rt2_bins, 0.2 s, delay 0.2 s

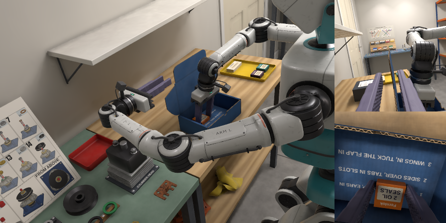R 485 10 20, 17 -2 -98, 12 99 1, 61. L 556 136 255, -12 -99 0, -99 12 1, 29. Base. Camera -83 849 761, 56 -61 -56, -79 -59 -15

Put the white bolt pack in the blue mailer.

0 127 122 158 128 128 125 134 128 128 128 128 128 128 197 128 128 128
